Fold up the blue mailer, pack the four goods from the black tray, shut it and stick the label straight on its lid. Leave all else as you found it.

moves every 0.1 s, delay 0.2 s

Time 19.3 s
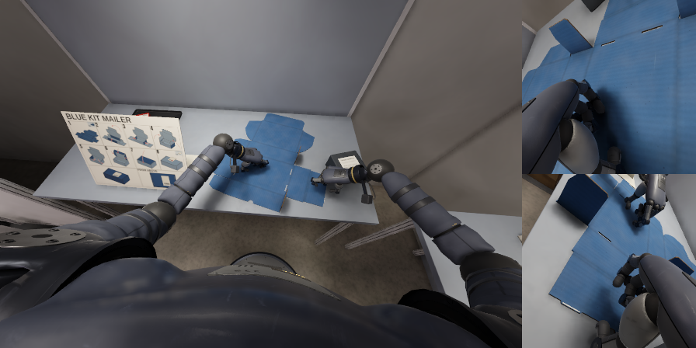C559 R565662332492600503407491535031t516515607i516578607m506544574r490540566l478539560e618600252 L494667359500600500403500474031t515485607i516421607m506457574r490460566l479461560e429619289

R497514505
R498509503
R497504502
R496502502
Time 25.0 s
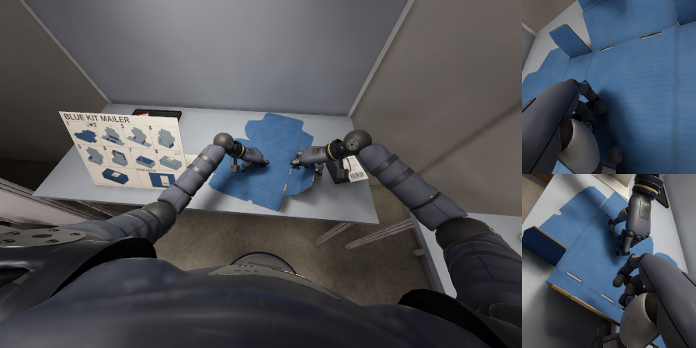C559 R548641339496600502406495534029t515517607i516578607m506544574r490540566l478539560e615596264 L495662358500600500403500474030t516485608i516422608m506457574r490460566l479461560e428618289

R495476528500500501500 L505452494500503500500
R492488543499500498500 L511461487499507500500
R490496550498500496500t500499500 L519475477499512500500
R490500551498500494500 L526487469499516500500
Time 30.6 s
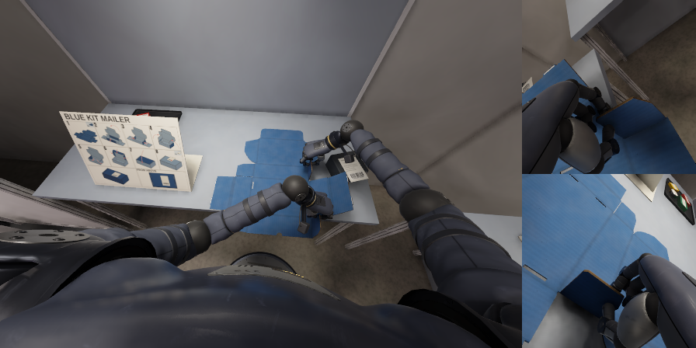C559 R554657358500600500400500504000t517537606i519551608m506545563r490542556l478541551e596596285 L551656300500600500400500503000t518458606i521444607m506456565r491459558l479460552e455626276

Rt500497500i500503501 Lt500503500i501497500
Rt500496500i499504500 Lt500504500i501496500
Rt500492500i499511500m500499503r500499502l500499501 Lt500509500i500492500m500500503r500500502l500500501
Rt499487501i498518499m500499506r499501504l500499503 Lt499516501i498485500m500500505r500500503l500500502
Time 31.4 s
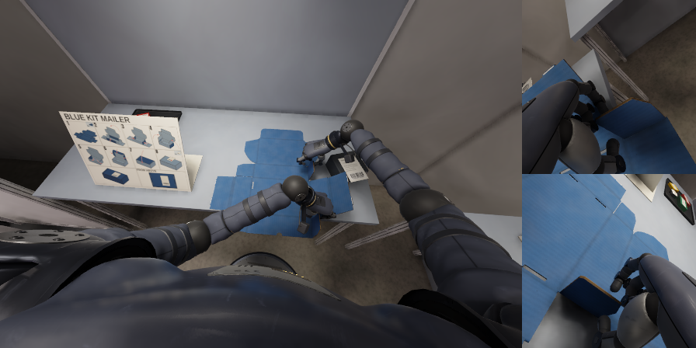C559 R554657358500600500400500504025t516519610i516573608m506544568r490541561l478540555e596596285 L551656300500600500400500504023t516479607i519425608m506457571r491461562l478460555e455626276

Rr500500502 Lr499499503l501501504
Rr500500502 L500499500
R499498500l500500502 L500498500
R499493500r500500502 L500493500
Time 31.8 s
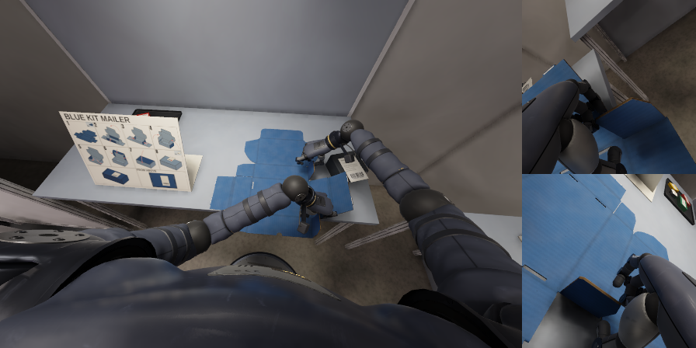C559 R554657358500600500400500504030t516516607i516578608m506543574r490540564l478540557e596596285 L551656300500600500400500504030t516484607i516422607m506457574r490461565l479460558e455626276

R500486500r500501501 L500486500
R501480500l501500501 L500480500
R501475499 L500475500
R500471499m500500501 L491477499500501500500
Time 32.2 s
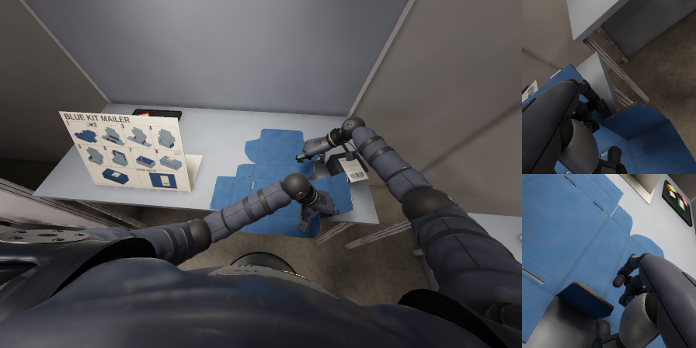C559 R553652358500600501400500504030t516516607i516578608m506543574r490540566l478540559e598595285 L551651300500600500400500504030t516484607i516422607m506457574r490460566l479461560e456625278

R500467500 L475485497500501499500
R496470495499503500500 L461492496500501498500e459501503
R489479485499508500500 L453493495500502498500e450499503
R485490476500513500500 L450493495500502498500
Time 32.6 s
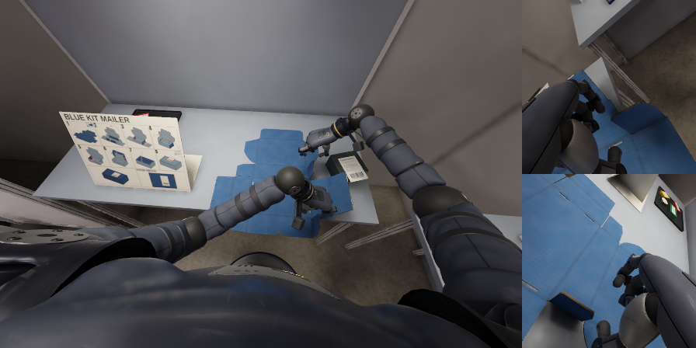C559 R553640358500600501400500505030t515516607i516578608m506543574r490540566l479540560e600592285 L544644300501600500400501505030t516484607i516422607m506457574r490460566l479461560e452625279

R484499472500515500500 L450495495499501498500
R484502471500516501500e517507475 L450497497499501498500
R483504471500516501500 L450500500500501498500
R482504471500515501500 L450502502500501498500
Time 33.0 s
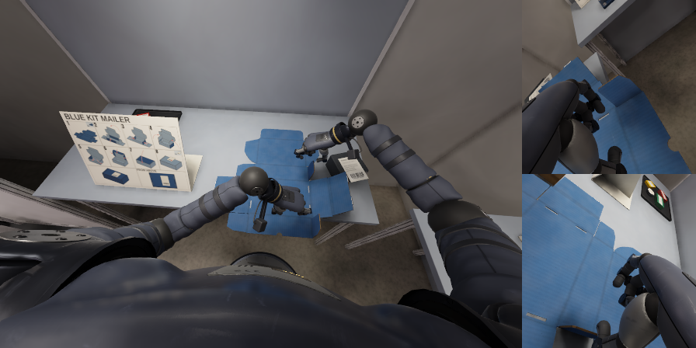C559 R546636346500600500404500527030t515516607i516578608m506543575r490540566l479540560e609594275 L520641298506600500400506507030t516484607i516422607m506457574r490460566l479461560e424624276

R482504472500515500500 L450503502499501498500
R483505472499516500500 L450503502499500498500
R483508471499516500500 L450504502e451472480
R484515474500514500500 L450506503500500499500e454469479
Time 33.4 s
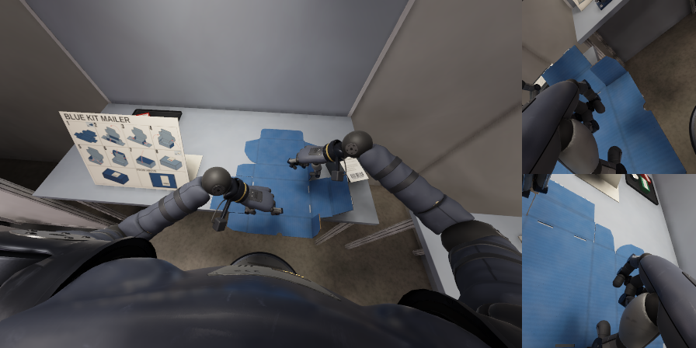C559 R539638334500600500413500549030t515516607i516578608m506543575r490540566l479540560e613598265 L498642299509600499401509508030t516484607i516422607m506457574r490460566l479461560e401615269

R488527479500512500500 L451510503500501498500e458465480
R492537486500508500500 L459520502
R496541494 L470533502500500498500
R499540499 L482538502
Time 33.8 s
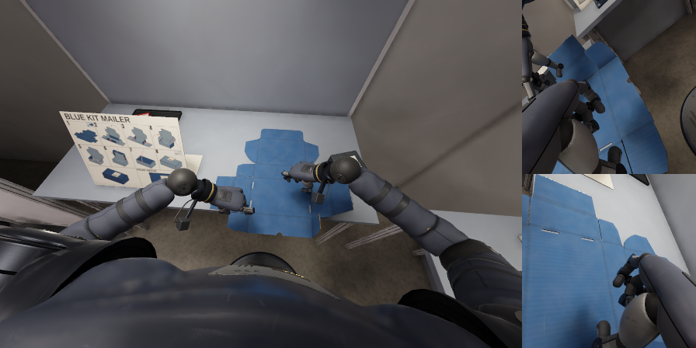C559 R533649324500600500423500563030t515516607i516578608m506543575r490540566l479540560e612605257 L478647300512599499401512509030t516484607i516422607m506457574r490460566l479461560e384601261

R501536501 L491535501
R501530500 L497524500500500500500
R500522500 L500511500
R500514500
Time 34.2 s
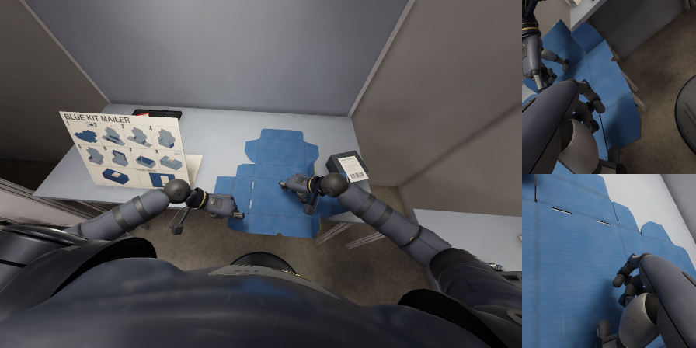C559 R533665324500600500423500564030t515516607i516578608m506543575r490540566l479540560e608609254 L472661300514599499401514508030t516484607i516422607m506457574r490460566l479461560e383601257

hold
L500500500
hold
Rt501499500
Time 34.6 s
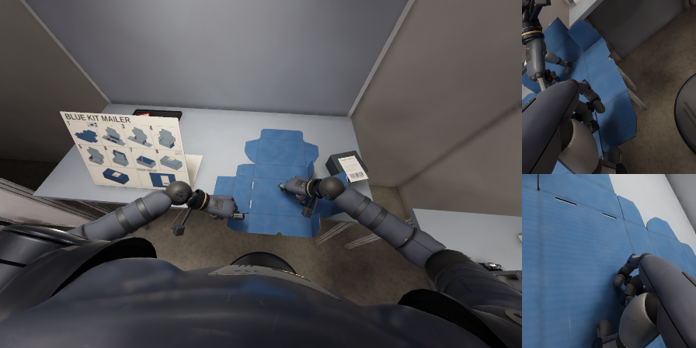C559 R533667325501600501423500564030t515516607i516578607m506543575r490540566l479540560e608610254 L473662301514599499401514508030t516484607i516422607m506457574r490460566l479461560e383601257

hold
L500501500
L501507501499500499500
L503514501499500498500
L505514501
L507510500
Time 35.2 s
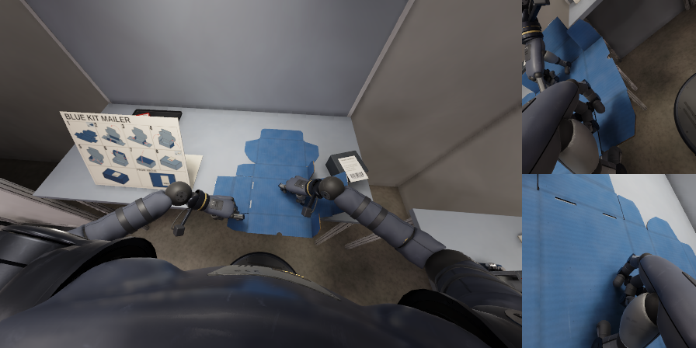C559 R533667325501600501423500564030t516516607i516578607m506543575r490540566l479540560e607610254 L473663300514599499401514508030t516484607i516422607m506457574r490460566l479461560e384602257

L509505500
L510501500500500502500
L507497500501501506500
Rt501499500 L505492500501500509500
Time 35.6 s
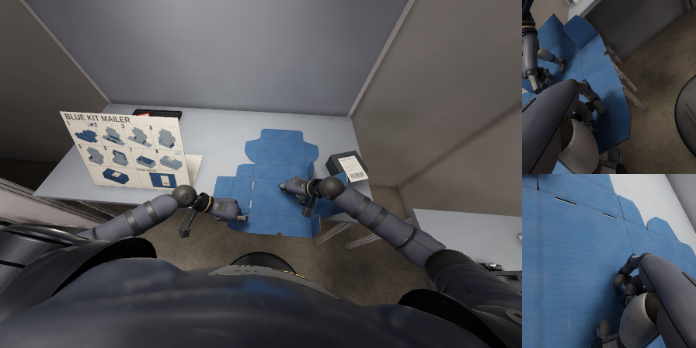C559 R533667325501600501423500564030t516516607i516578607m506543575r490540566l479540560e607610254 L476668300515599499402515508030t516484607i516422607m506457574r490460566l479461560e387605257

L505489501501500509500
Ri499501501 L505488501500500507500t499498499
L506487501500500507500
L508486500501500508500t498497498
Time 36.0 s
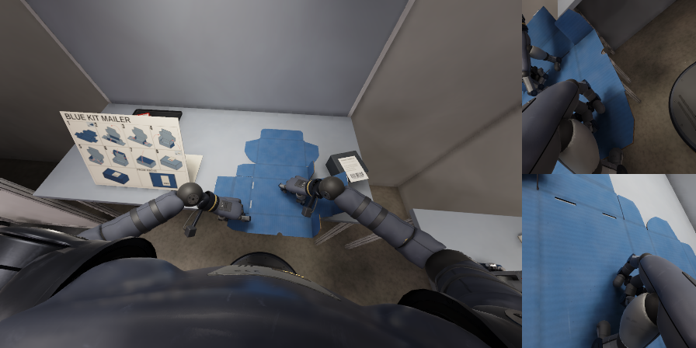C559 R533667325501600501423500564031t515515607i516578607m506543575r490540566l479540560e608610254 L477665300504600500400504509032t517486608i516422607m506457574r490460566l479461560e389607259

Rt502500500 L511485500501500508500
L512486500500500509500t498496498
L514488500500500509500
L513490500501500507500t498497499
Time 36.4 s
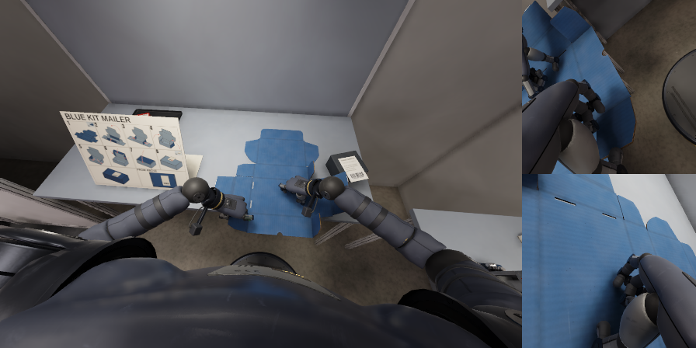C559 R533667325501600501423500564031t515515607i516578608m506543575r490540566l479540560e608610254 L480659300491600501401491509031t517485607i516422607m506457574r490460566l479461560e394610265

L503494500500500500500
L492498502499500494500
L485500502499500491500e478486486
L483500502499500489500t499500500e477483484
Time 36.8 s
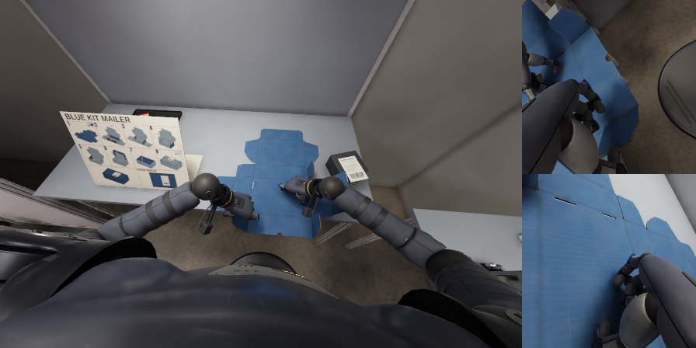C559 R533667325500600501423500564030t516516607i516578608m506543575r490540566l479540560e607610254 L482655300485599502402484508029t516483607i516422607m506457574r490460566l479461560e397612268

Ri500501501 L484508501498501486500t501502500
L486518501498501483500t501502501
L493523502499500482500
L500521502499499483500
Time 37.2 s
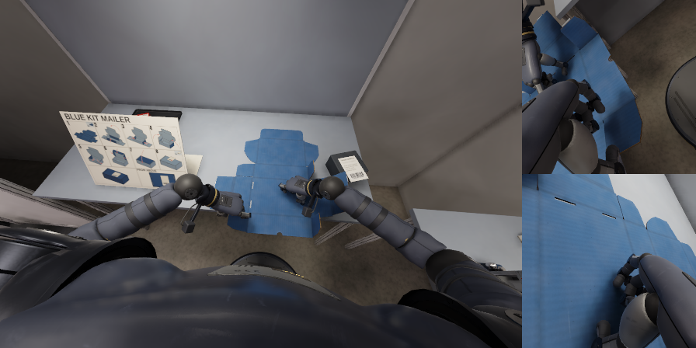C559 R533667325500600501423500564030t516516607i516578608m506543575r490540566l479540560e608609254 L476656300501600500400501509028t514483606i516422607m506457574r490460566l479461560e387605261

L510511500499499489500
L517499499
L518486499500500498500
Ri499502501 L517477499500500496500
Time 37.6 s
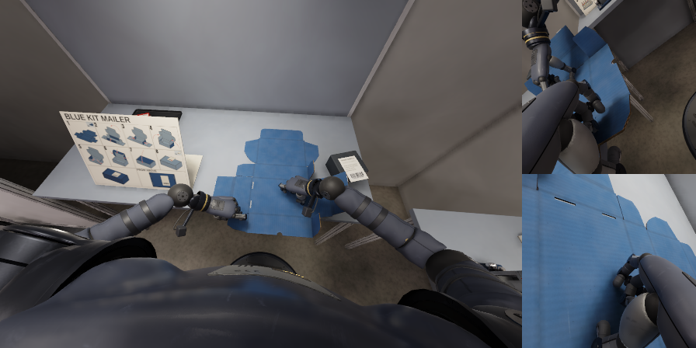C559 R533667325500600501423500564030t516516607i516578608m506543575r490540566l479540560e608610254 L478664300525597498403525508030t515484607i516422607m506457574r490460566l479461560e387605256

Rt501499501 L520476499500500493500
L524480498499500491500
L527487498498500489500
L527494499499501486500
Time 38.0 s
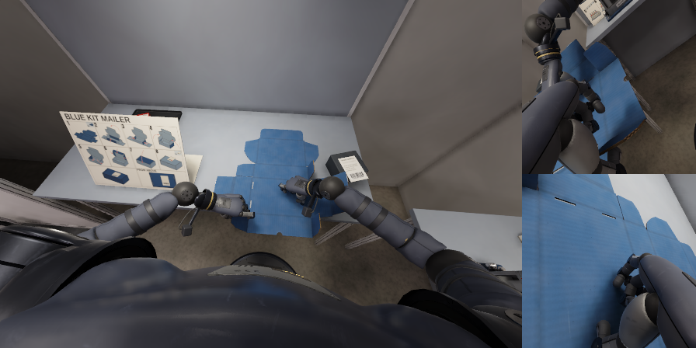C559 R533667325500600501423500564030t516516607i516578608m506543575r490540566l479540560e608610254 L485656300530595498405530508030t516484607i516422607m506457574r490460566l479461560e388606257

L525500499499500483500
L522505499498500482500t501501499
Rt502499500i500502500 L517510499498500482500
Ri499502500 L514512499499500484500
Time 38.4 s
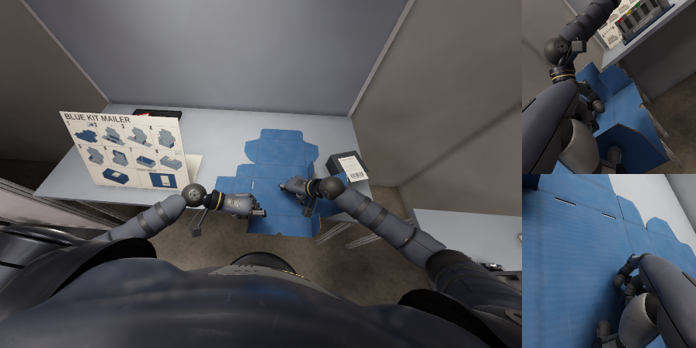C559 R533667325500600501423500564030t516516607i516578608m506543575r490540566l479540560e608610254 L497652299549587496413549508030t516484607i516422607m506457574r490460566l479461560e394612255

L512514499499500489500
L510514500500500493500t500501500
L507513500500500496500
L504511500
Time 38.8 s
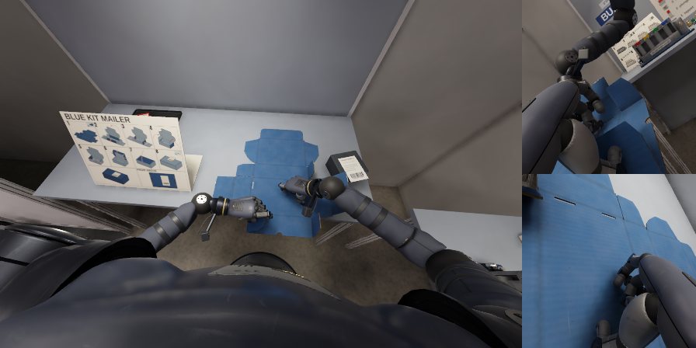C559 R533667325501600501423500564031t516516607i516579607m506543575r490540566l479540560e608610254 L505656298568573494427568506030t516484607i516422607m506457574r490460566l479461560e404619249

L502507500
Ri499500500 L502502500t499500499
L500488501500500502500
L497473502500500505500
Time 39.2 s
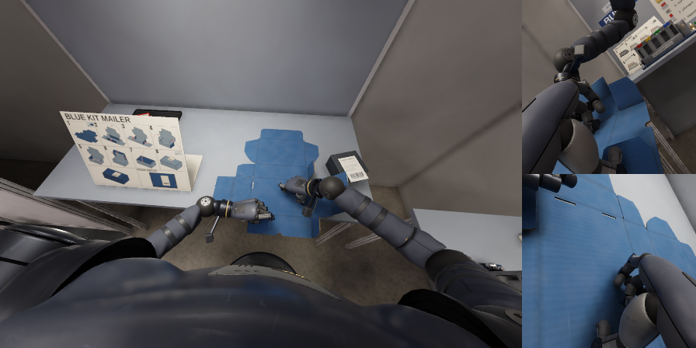C559 R533667325501600501423500564031t516516607i516579607m506543575r490540566l479540560e608610255 L506659298570571494429570506031t516485607i516422607m506457574r490460566l479461560e407621248

Ri500500501 L492463505500499508500
Rt501499501 L486462508501499511500
Ri500499501 L480468513501498514500t500501500
L477476518500496516500t501500500
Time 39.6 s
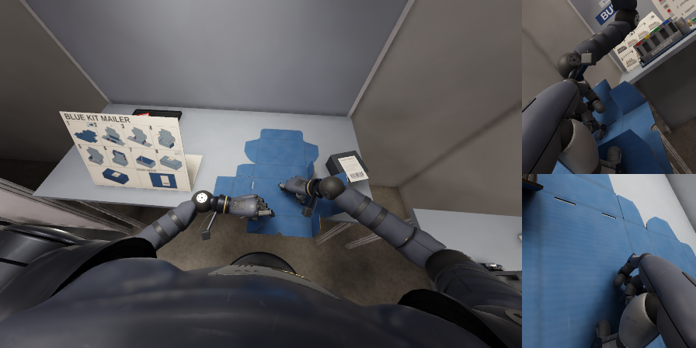C559 R533667325501600501423500564031t516515607i516579608m506543575r490540566l479540560e607610254 L504648299562578495422562506030t516484607i516422607m506457574r490460566l479461560e397615254

Rt501499500 L477482524500494516500t501500500
R501506498 L479487530499493515500t500499500
L482494538498491514500t499500500
L485501544498489513500
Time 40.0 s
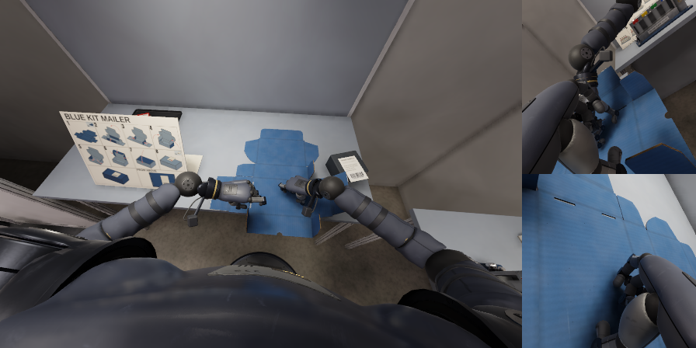C559 R533667325500600501423500564031t516515607i516579608m506543575r490540566l479540560e608610254 L495639306545589499411545502030t516485607i516422607m506457574r490460566l479461560e390608262

Ri500499500 L488506547498488511500
L490508549498487510500
L491509549499487509500
L491510549499487509500
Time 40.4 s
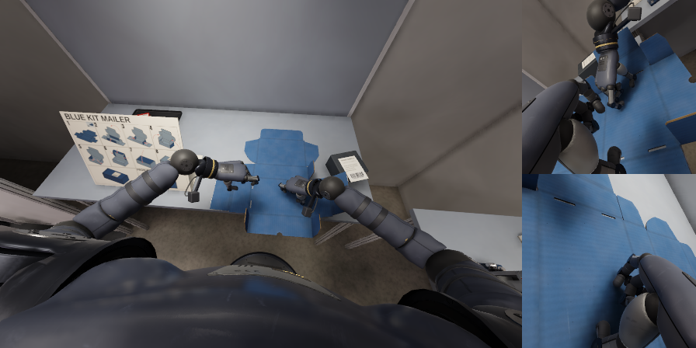C559 R533667325500600501423500564031t516515607i516579608m506543575r490540566l479540560e608610254 L487639324527596502405527486030t515484607i516422607m506457574r490460566l479461560e391605272

L491514547499488509500
L491519545499489508500
L491529536499490505500
L491536528500492502500
